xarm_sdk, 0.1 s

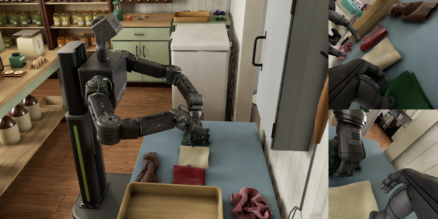R 538 -254 852, 7 5 -100, 84 53 9, 45, tips 13 11 104, 20 68 105, 5 68 105, -8 34 55, -18 33 50. L 509 -126 781, 0 4 -100, -12 99 4, 26, tips 13 -20 104, 20 -59 105, 5 -58 105, -8 -34 55, -18 -33 50. Base. Camera 561 -1469 1675, -13 87 -47, 99 13 -3
right.set_servo_cartesian([538.1, -253.8, 852.3, 175.1, -0.1, 122.1])
right.set_gripper_position(471)
right.move_thumb(13.0, 10.8, 104.1)
right.move_index(19.7, 68.2, 105.2)
right.move_middle(5.0, 67.9, 105.1)
right.move_ring(-8.1, 33.9, 55.4)
right.move_little(-18.0, 33.0, 50.3)
left.set_servo_cartesian([509.0, -125.7, 781.3, 177.7, 0.3, -173.1])
left.set_gripper_position(272)
left.move_thumb(12.7, -20.2, 104.5)
left.move_index(19.8, -58.8, 105.3)
left.move_middle(5.3, -58.3, 105.2)
left.move_ring(-8.3, -34.0, 55.4)
left.move_little(-17.7, -32.9, 49.9)
base.move(0.0, 0.0, 0.0)

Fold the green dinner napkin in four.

right.set_servo_cartesian([538.2, -254.0, 852.3, 175.1, -0.1, 122.1])
right.set_gripper_position(470)
right.move_thumb(13.0, 11.1, 104.1)
right.move_index(19.7, 68.0, 105.2)
right.move_middle(5.0, 67.8, 105.0)
right.move_ring(-8.2, 34.0, 55.1)
right.move_little(-17.6, 32.5, 49.5)
left.set_servo_cartesian([508.2, -136.4, 781.5, 181.2, 0.3, -171.6])
left.set_gripper_position(276)
left.move_thumb(12.8, -19.9, 104.5)
left.move_index(19.8, -58.9, 105.3)
left.move_middle(5.7, -58.1, 105.3)
left.move_ring(-8.4, -34.2, 55.4)
left.move_little(-17.2, -33.0, 49.9)
base.move(0.1, 0.0, 0.0)
